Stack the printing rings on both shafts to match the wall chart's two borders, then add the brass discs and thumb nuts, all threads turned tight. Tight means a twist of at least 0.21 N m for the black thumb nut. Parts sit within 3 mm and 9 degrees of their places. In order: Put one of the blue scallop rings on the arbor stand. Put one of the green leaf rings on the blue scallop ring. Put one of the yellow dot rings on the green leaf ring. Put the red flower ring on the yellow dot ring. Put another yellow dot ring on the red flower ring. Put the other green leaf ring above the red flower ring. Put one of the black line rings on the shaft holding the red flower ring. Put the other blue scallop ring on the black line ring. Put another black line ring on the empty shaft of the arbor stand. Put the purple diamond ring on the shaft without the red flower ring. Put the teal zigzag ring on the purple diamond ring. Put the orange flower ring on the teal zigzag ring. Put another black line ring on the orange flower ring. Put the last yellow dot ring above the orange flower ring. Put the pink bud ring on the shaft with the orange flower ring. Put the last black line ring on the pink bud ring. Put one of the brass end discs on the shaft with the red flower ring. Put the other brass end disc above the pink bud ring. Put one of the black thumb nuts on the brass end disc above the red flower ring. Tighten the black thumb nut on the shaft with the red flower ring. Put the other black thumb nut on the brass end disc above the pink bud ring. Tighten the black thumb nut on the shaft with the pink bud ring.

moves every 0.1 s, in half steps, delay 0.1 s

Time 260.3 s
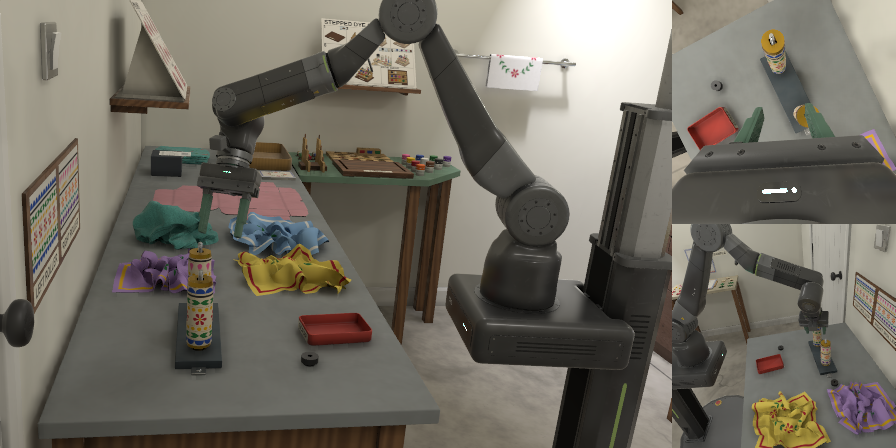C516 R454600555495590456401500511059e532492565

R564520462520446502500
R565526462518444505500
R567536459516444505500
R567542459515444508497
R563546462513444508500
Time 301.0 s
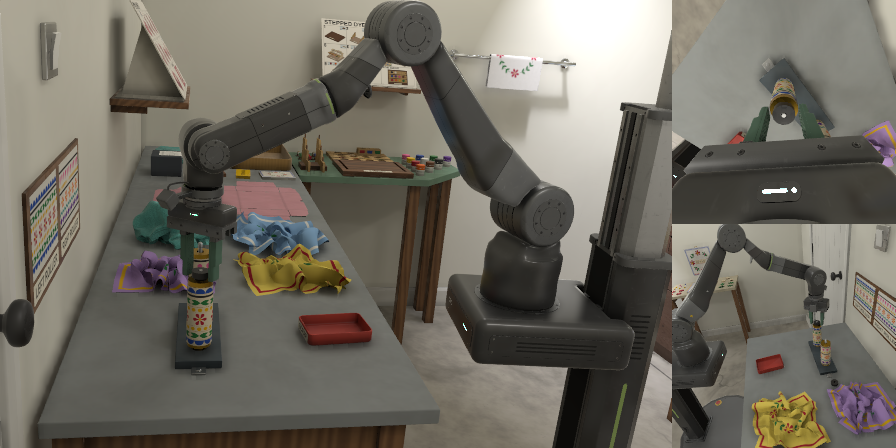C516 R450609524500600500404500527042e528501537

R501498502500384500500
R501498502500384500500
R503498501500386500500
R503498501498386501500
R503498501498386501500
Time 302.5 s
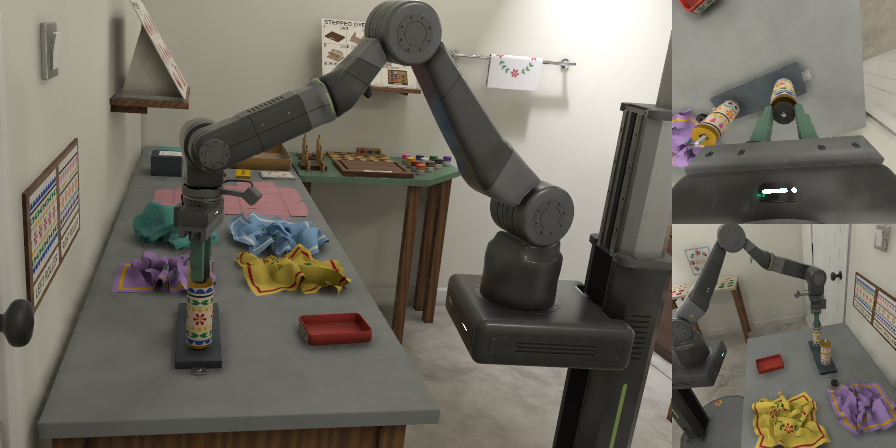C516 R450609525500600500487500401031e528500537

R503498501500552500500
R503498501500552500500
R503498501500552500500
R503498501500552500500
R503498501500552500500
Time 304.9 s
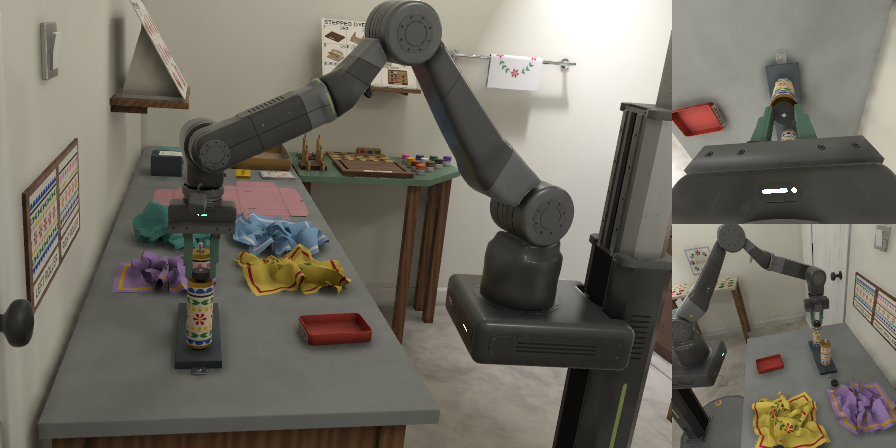C516 R450609525500600500402500481029e528500537

R503498501500500500500
hold
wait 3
R503498501500500500521
hold
hold
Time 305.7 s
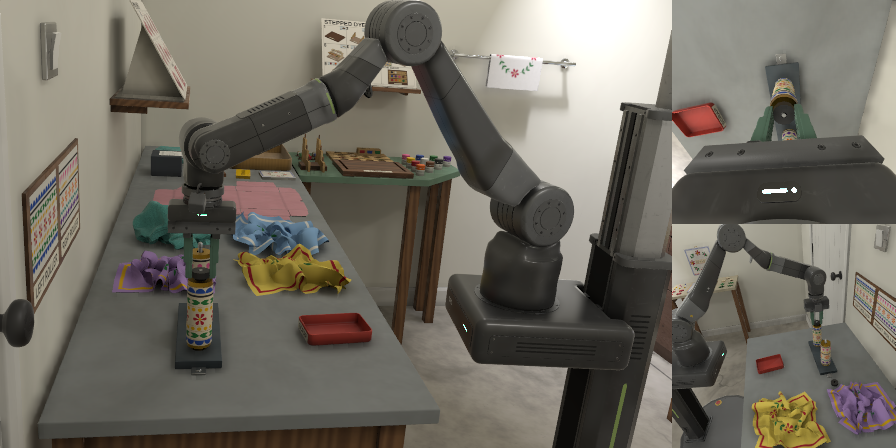C516 R450609525500600500402500481029e528500537

hold
hold
hold
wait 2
R500478513
R495458525500496500500
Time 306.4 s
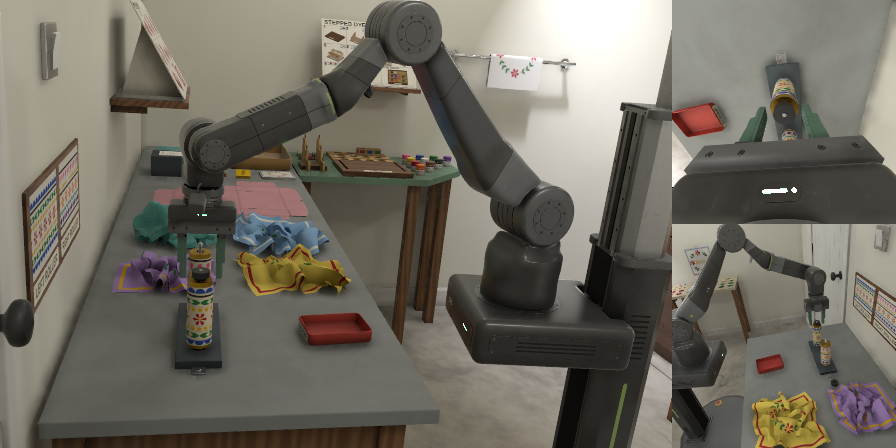C516 R451609525500600500402500481050e528500537

R493458536500478500500
R493472542500456500500
R490484547500444500500
R491492551500440500500
R490498554500438500500
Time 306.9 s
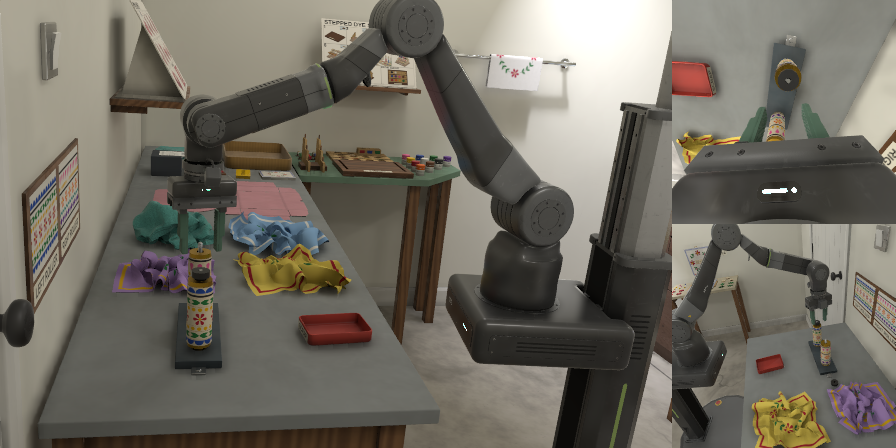C516 R448601536500600500414500449050e529497542

R490498554500438500500
R488498554500438500500
R488498554500438500500
R490500554501438502500
R490498554501438502500
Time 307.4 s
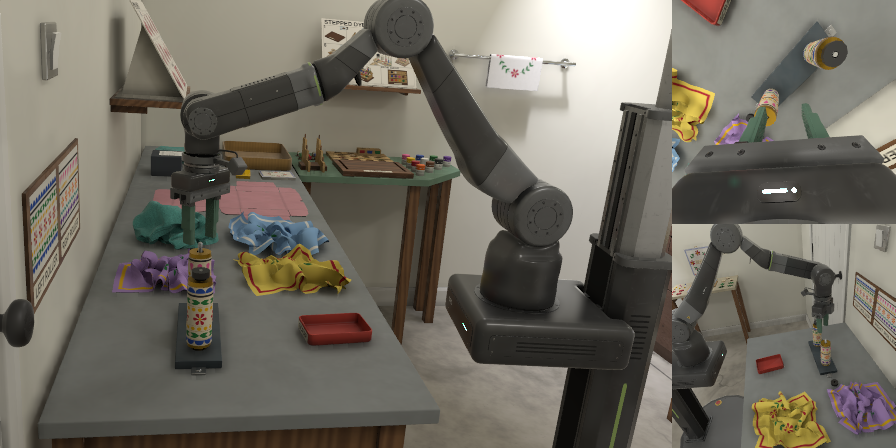C516 R444601550500600500457500410050e526498549

R490498554500438500500
R488498554500438500500
R490500554500438500500
R490498552500438500500
R490500554502438499500
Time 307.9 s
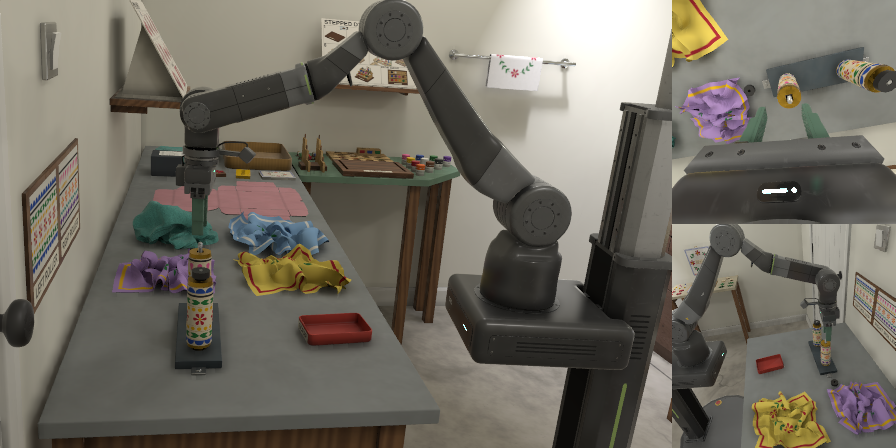C516 R441601565500600499514499401050e524500556

R488502554503438501500
R489506550501438502500
R491510545500438500500
R493516538500438500500
R494520533500438500500
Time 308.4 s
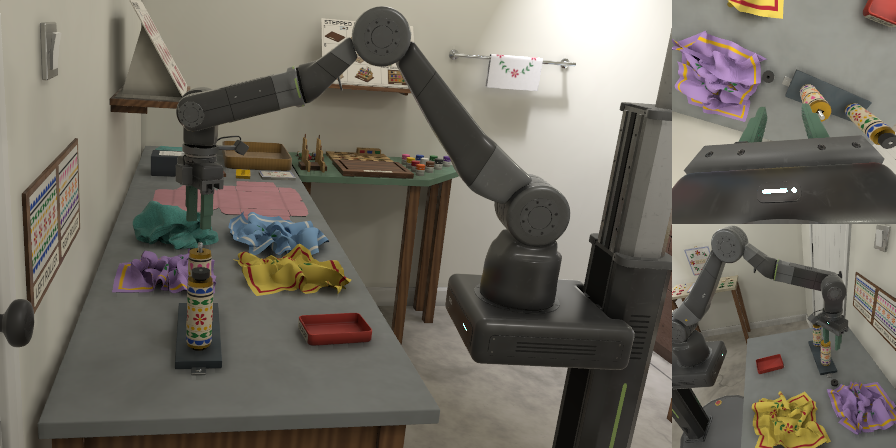C516 R438603579500600500567500426050e520503563

R496524527500438500500
R497528522500438500500
R497532518501438502500
R499538511501438502500
R502544506500438500500
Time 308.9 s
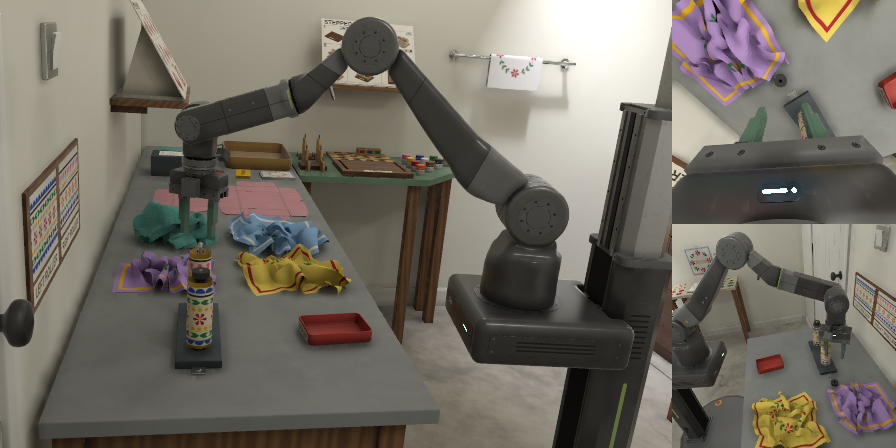C516 R436611585500600500597500476050e516508567

R501548502500440500500
R501554502501440502500
R501556504501440502500
R500556506500446500500
R499554509500458500500
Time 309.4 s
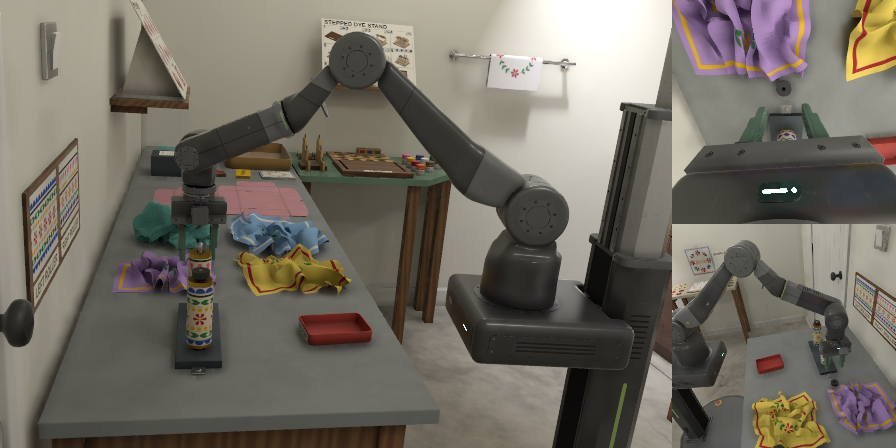C516 R436626587500600500594500533050e511514567

R501544510500478500500
R501530508
R499514504501498502500
hold
hold
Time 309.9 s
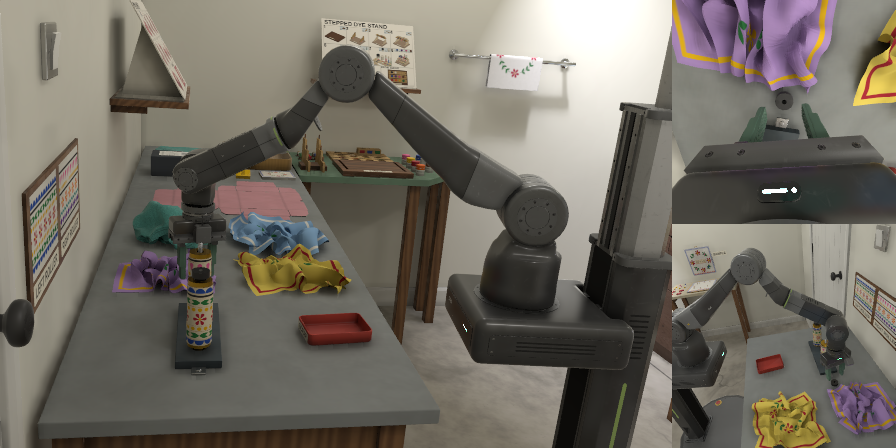C516 R435635589500600500588500547050e507520569

R502498499
hold
R502508499
R502524499500498500500
R501536502500496500500
R501540502500496500500
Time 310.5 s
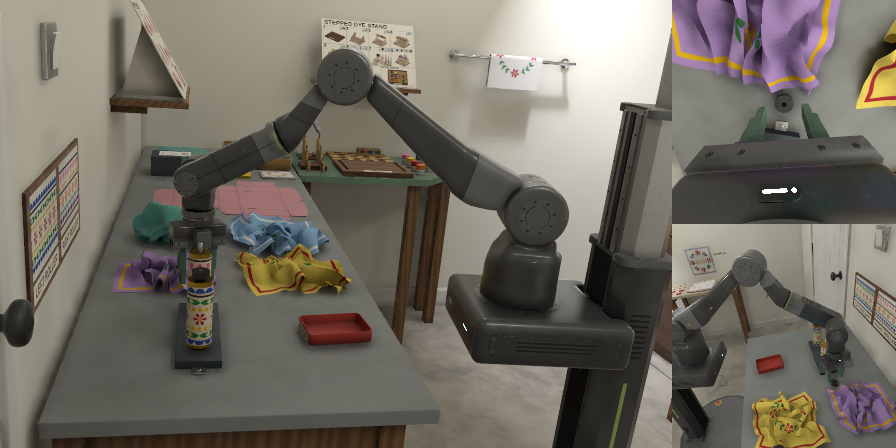C516 R435639589500600500588500548050e506522569

R502534499
R502526499
R502514499
hold
hold
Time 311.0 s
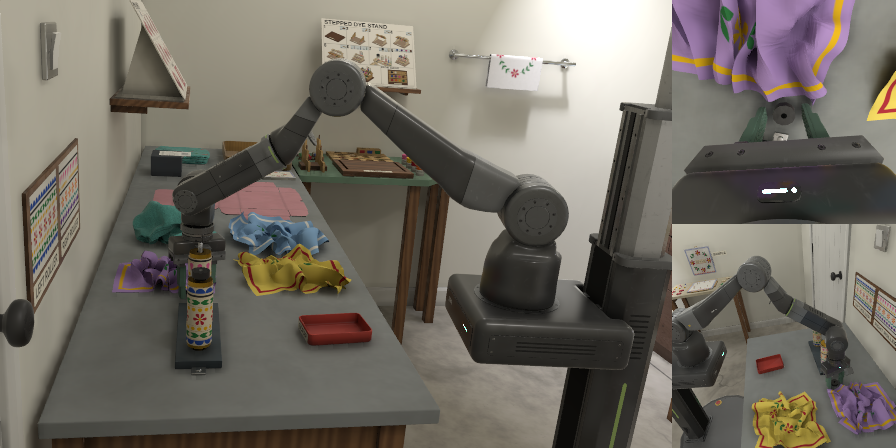C516 R435646589500600500587500549050e503527569

hold
R502498499500500500470
hold
hold
hold
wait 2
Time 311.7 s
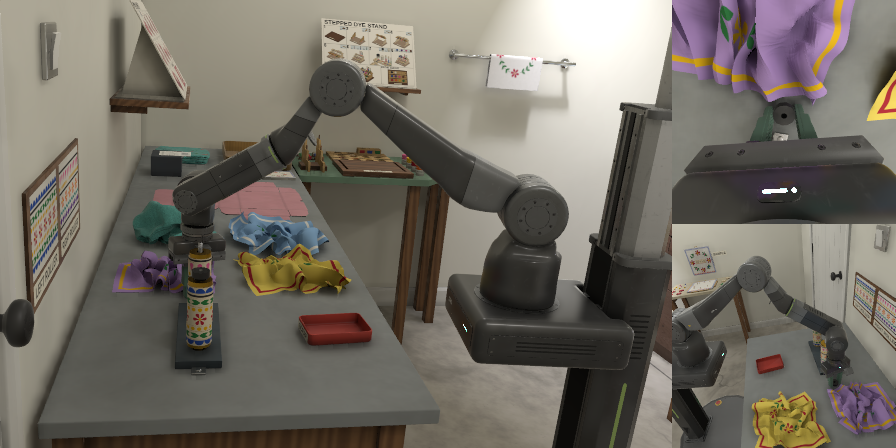C516 R435646589500600500587500549030e503527569

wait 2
R501478497
R503456495500498500500
R505432488500492500500
R506418479500486500500
R511412469500480500500
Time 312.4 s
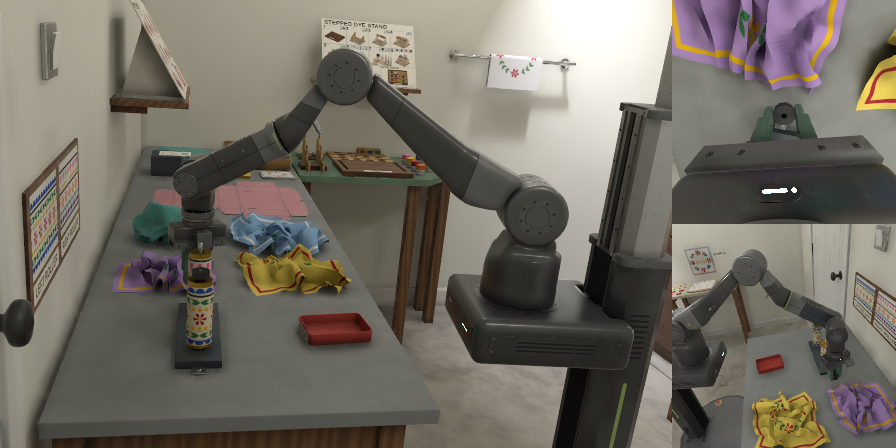C516 R436635587500600500585500553030e506522568

R513412462500476500500
R512412458500476500500
R512414460499476498500
R512414458499478498500
R511416456500478500500
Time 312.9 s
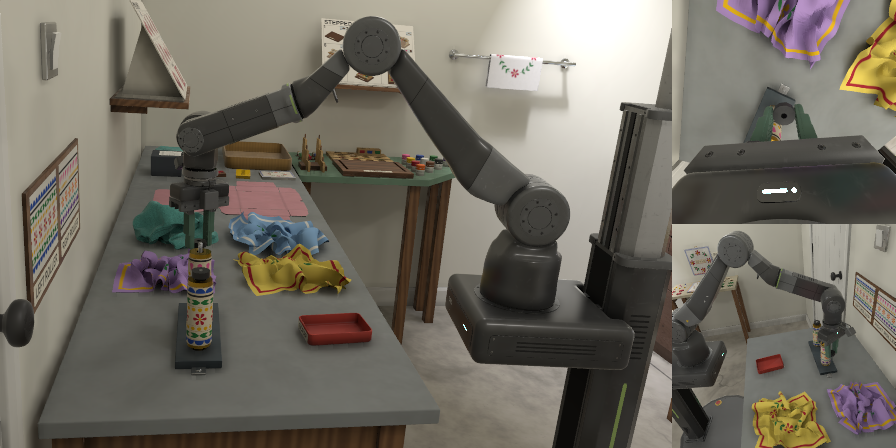C516 R438611577500600500571500570030e516507563

R515430449500474500500
R517452442500470500500
R514486447500478500500
R512512460500488500500
R508520479
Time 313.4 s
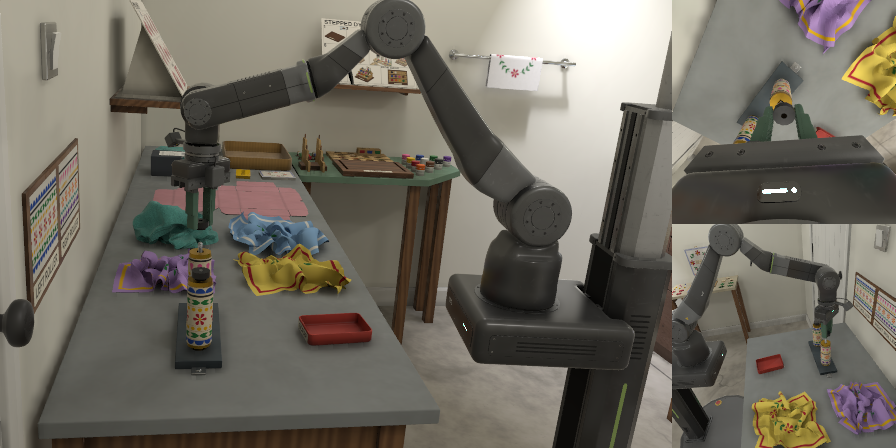C516 R442600563500600500554500584030e524499556

R503512495
R503506501
hold
hold
hold
R502502499
